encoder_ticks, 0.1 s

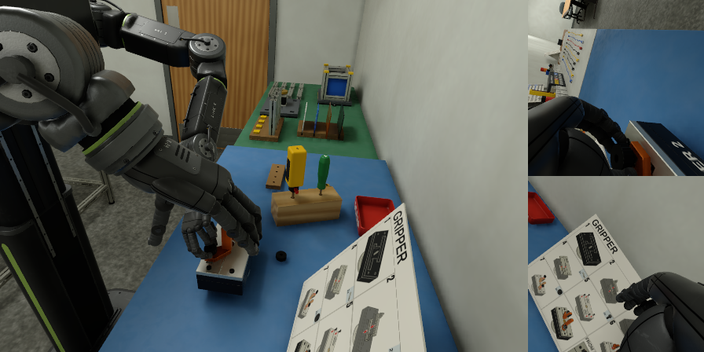R joints 66 70 -53 99 77 -69 10, 555 -363 347, 0 0 -100, 97 26 0, 81, tips 13 -10 103, 18 89 104, 3 90 105, -11 90 102, -24 88 86. L joints 80 5 -118 86 44 -22 7, 476 -149 112, 45 -6 -89, 15 99 1, 23, tips 13 -24 104, 20 -60 105, 5 -59 105, -8 -34 55, -18 -33 50. Torso joints 878. Base. Camera 653 -596 570, -13 85 -51, 99 16 3
2799,2844,1447,3170,2928,1263,2166,81,13,-10,103,18,89,104,3,90,105,-11,90,102,-24,88,86,2958,2101,710,3022,2553,1795,2128,23,13,-24,104,20,-60,105,5,-59,105,-8,-34,55,-18,-33,50,878,0,0,2048

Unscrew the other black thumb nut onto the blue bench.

2799,2845,1447,3171,2928,1264,2166,81,13,-10,103,18,89,104,3,90,105,-11,90,102,-24,88,86,2814,2082,864,3049,2311,1444,2406,6,14,-38,100,19,-55,104,5,-54,103,-8,-34,52,-17,-33,47,878,0,0,2048
